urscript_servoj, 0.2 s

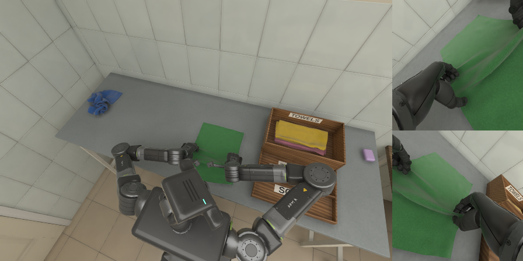R joints 107 35 -113 137 47 -77 107, 377 -76 48, 1 4 -100, 100 9 1, 3, tips 16 41 122, 21 60 125, 4 59 124, -12 55 122, -28 57 109. L joints 55 48 -67 139 31 -92 73, 376 132 17, 1 -4 -100, -100 9 -2, 62, tips 15 -9 124, 21 -86 125, 4 -85 125, -13 -84 121, -28 -87 109. Torso joints 257. Base. Camera -18 -115 1010, 48 25 -84, 35 -93 -7
servoj([1.8606, 0.6033, -1.9705, 2.3837, 0.8192, -1.3465, 1.8692]) # right
rq_move(246) # right
set_thumb([0.016, 0.041, 0.122]) # right
set_index([0.021, 0.060, 0.125]) # right
set_middle([0.004, 0.059, 0.124]) # right
set_ring([-0.012, 0.055, 0.122]) # right
set_little([-0.028, 0.057, 0.109]) # right
servoj([0.9636, 0.8389, -1.1617, 2.4301, 0.5455, -1.6095, 1.2827]) # left
rq_move(91) # left
set_thumb([0.015, -0.009, 0.124]) # left
set_index([0.021, -0.086, 0.125]) # left
set_middle([0.004, -0.085, 0.125]) # left
set_ring([-0.013, -0.084, 0.121]) # left
set_little([-0.028, -0.087, 0.109]) # left
set_torso([0.257])
set_base([0.000, 0.000, 0.0000])

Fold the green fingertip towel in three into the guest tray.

servoj([1.8612, 0.6033, -1.9702, 2.3838, 0.8202, -1.3465, 1.8689]) # right
rq_move(255) # right
set_thumb([0.017, 0.051, 0.118]) # right
set_index([0.021, 0.052, 0.122]) # right
set_middle([0.004, 0.056, 0.123]) # right
set_little([-0.027, 0.057, 0.109]) # right
servoj([0.9594, 0.8398, -1.1653, 2.4287, 0.5415, -1.6062, 1.2829]) # left
rq_move(99) # left
set_thumb([0.015, -0.013, 0.124]) # left
set_index([0.021, -0.084, 0.125]) # left
set_middle([0.004, -0.083, 0.125]) # left
set_ring([-0.013, -0.081, 0.121]) # left
set_little([-0.028, -0.083, 0.109]) # left
set_base([0.000, 0.000, -0.0001])
